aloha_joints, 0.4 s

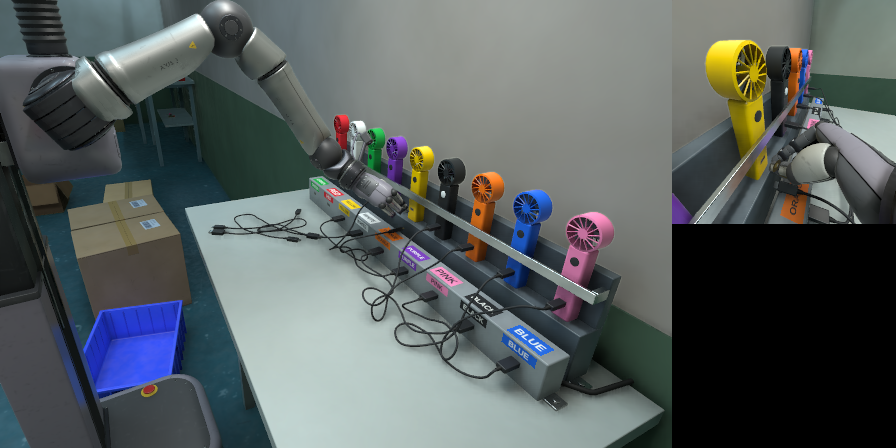R joints 121 1 -6 89 72 37 27, 630 -311 923, 73 -8 -68, -9 -100 1, 0, tips 12 36 104, 14 44 106, 5 37 58, -8 35 51. Torso joints 775. Base. Camera 107 -941 1269, 45 78 -43, 87 -49 1
[2.104, 0.021, -0.107, 1.554, 1.256, 0.650, 0.466, 0.00, 0.012, 0.036, 0.104, 0.014, 0.044, 0.106, 0.005, 0.037, 0.058, -0.008, 0.035, 0.051, 0.775, 0.000, 0.000, 0.000]

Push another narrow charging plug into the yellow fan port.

[2.122, 0.030, -0.116, 1.646, 1.106, 0.654, 0.601, 0.17, 0.013, 0.020, 0.104, 0.013, 0.058, 0.106, 0.005, 0.037, 0.062, -0.008, 0.034, 0.055, 0.775, 0.000, 0.000, 0.000]
